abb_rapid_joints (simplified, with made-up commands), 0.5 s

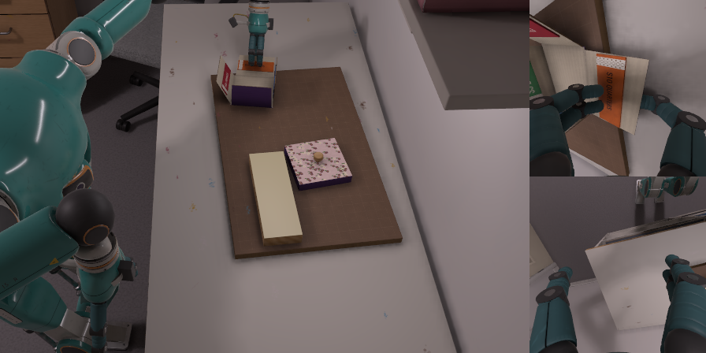R joints 61 122 -5 120 130 -100 -50, 336 -351 265, 0 0 -100, 0 100 0, 126, tips 0 -75 146, 12 74 147, -12 74 147. L joints 74 94 -66 49 -48 89 63, 462 590 30, 2 -44 -90, -3 90 -44, 38, tips 0 30 129, 12 -25 130, -12 -25 131. Torso joints 381. Base. Camera 584 -793 1106, -4 66 -75, 99 10 4
T_ROB_R: MoveAbsJ [60.9,122.3,-5.4,119.7,129.8,-99.6,-50.3], v10, fine, tool0;
T_ROB_R: g_MoveTo 126.1;
T_ROB_R: Set_thumb [0.0,-74.9,145.6];
T_ROB_R: Set_index [11.5,73.6,146.7];
T_ROB_R: Set_middle [-11.5,73.6,146.7];
T_ROB_L: MoveAbsJ [74.2,93.7,-65.6,48.9,-48.0,89.5,62.9], v10, fine, tool0;
T_ROB_L: g_MoveTo 38.4;
T_ROB_L: Set_thumb [0.0,30.2,129.4];
T_ROB_L: Set_index [11.5,-25.2,130.4];
T_ROB_L: Set_middle [-11.5,-25.4,130.5];
Set_torso [380.7];
Set_base [0.0,0.0,0.0];

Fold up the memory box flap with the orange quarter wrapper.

T_ROB_L: MoveAbsJ [75.1,93.8,-65.2,47.5,-48.3,91.4,62.5], v30, fine, tool0;
T_ROB_L: g_MoveTo 22.2;
T_ROB_L: Set_thumb [0.0,21.9,129.5];
T_ROB_L: Set_index [11.5,-15.9,130.3];
T_ROB_L: Set_middle [-11.5,-16.1,130.4];
Set_base [-0.1,0.1,0.0];
